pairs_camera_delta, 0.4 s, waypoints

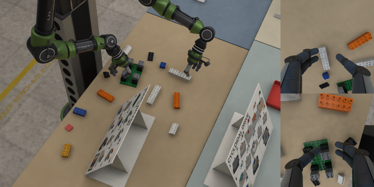R -107 -103 1859, -5 56 83, -93 -33 16, 38, tips 0 -27 144, 12 28 146, -12 28 147. L 273 -118 1836, -2 58 81, -70 57 -43, 44, tips 0 31 145, 12 -30 147, -12 -30 147. Base. Camera 1536, 2 -58 -82

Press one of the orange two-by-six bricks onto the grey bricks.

R: position x=-76 y=+76 z=-53 rotation rx=-1.9 ry=+8.7 rz=+9.3 grip=+4 thumb thumb_x=+0 thumb_y=-3 thumb_z=+1 index index_x=+0 index_y=+1 index_z=+0 middle middle_x=+0 middle_y=+0 middle_z=+0 | L: position x=-1 y=+1 z=-1 rotation rx=+0.1 ry=+0.1 rz=+0.0 grip=+1 thumb thumb_x=+0 thumb_y=+0 thumb_z=+0 index index_x=+0 index_y=-1 index_z=+0 middle middle_x=+0 middle_y=-1 middle_z=+0 | base forward=+0 left=+0 turn_left=+0.0
